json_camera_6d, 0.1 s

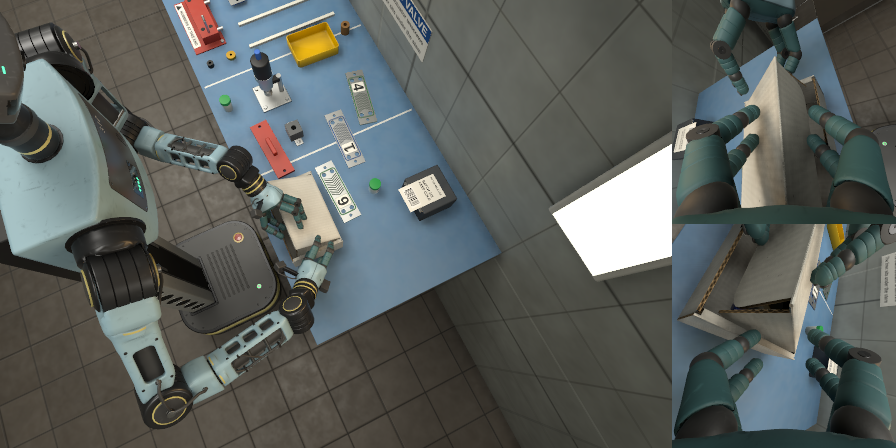R -45 71 1089, 19 -60 78, 41 -67 -62, 48, tips 18 -32 131, 19 32 131, -19 33 131, -19 -33 131. L -121 4 1094, 56 68 48, -82 39 41, 50, tips 19 33 131, 19 -33 131, -19 -36 131, -19 35 131. Base. Camera 1180, 0 -28 -96
{"right": {"position": [-0.045, 0.071, 1.089], "rotation": [-0.891, -0.439, -0.113, 0.410, -0.673, -0.616], "gripper": 0.048, "thumb": [0.018, -0.032, 0.131], "index": [0.019, 0.032, 0.131], "middle": [-0.019, 0.033, 0.131], "ring": [-0.019, -0.033, 0.131]}, "left": {"position": [-0.121, 0.004, 1.094], "rotation": [-0.092, 0.621, -0.779, -0.824, 0.392, 0.410], "gripper": 0.050, "thumb": [0.019, 0.033, 0.131], "index": [0.019, -0.033, 0.131], "middle": [-0.019, -0.036, 0.131], "ring": [-0.019, 0.035, 0.131]}, "base": [0.000, 0.000, 0.000]}

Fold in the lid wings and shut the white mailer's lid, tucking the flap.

{"right": {"position": [-0.044, 0.072, 1.080], "rotation": [-0.893, -0.436, -0.111, 0.407, -0.677, -0.614], "gripper": 0.062, "thumb": [0.018, -0.046, 0.131], "index": [0.019, 0.032, 0.131], "middle": [-0.019, 0.033, 0.131], "ring": [-0.019, -0.033, 0.131]}, "left": {"position": [-0.133, 0.010, 1.099], "rotation": [-0.029, 0.584, -0.811, -0.872, 0.382, 0.307], "gripper": 0.050, "thumb": [0.019, 0.033, 0.131], "index": [0.019, -0.033, 0.131], "middle": [-0.019, -0.033, 0.131], "ring": [-0.019, 0.029, 0.132]}, "base": [0.000, 0.000, 0.000]}
